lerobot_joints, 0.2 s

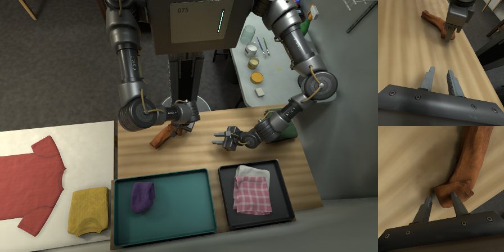R joints 75 3 -127 104 -61 -20 38, 344 -96 825, -5 -8 -100, -47 -88 9, 46. L joints 77 23 -123 86 -25 26 -141, 441 67 882, -33 -61 -72, -88 47 0, 30. Torso joints 864. Base. Camera 734 -165 1831, -37 11 -92, 16 99 5
{"right_j1.pos": 75.1, "right_j2.pos": 3.3, "right_j3.pos": -126.6, "right_j4.pos": 103.8, "right_j5.pos": -60.7, "right_j6.pos": -19.6, "right_j7.pos": 38.3, "right_grip.pos": 42, "left_j1.pos": 76.6, "left_j2.pos": 23.5, "left_j3.pos": -122.7, "left_j4.pos": 85.6, "left_j5.pos": -25.3, "left_j6.pos": 26.5, "left_j7.pos": -141.4, "left_grip.pos": 28, "t1.pos": 864.0, "forward.pos": 0.0, "left.pos": 0.0, "turn_left.pos": 0.0}

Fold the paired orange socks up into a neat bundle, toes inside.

{"right_j1.pos": 74.0, "right_j2.pos": 3.2, "right_j3.pos": -127.1, "right_j4.pos": 102.3, "right_j5.pos": -60.0, "right_j6.pos": -20.1, "right_j7.pos": 37.1, "right_grip.pos": 42, "left_j1.pos": 76.6, "left_j2.pos": 23.5, "left_j3.pos": -122.7, "left_j4.pos": 85.6, "left_j5.pos": -25.3, "left_j6.pos": 26.5, "left_j7.pos": -141.4, "left_grip.pos": 28, "t1.pos": 864.0, "forward.pos": 0.2, "left.pos": 0.0, "turn_left.pos": 0.0}
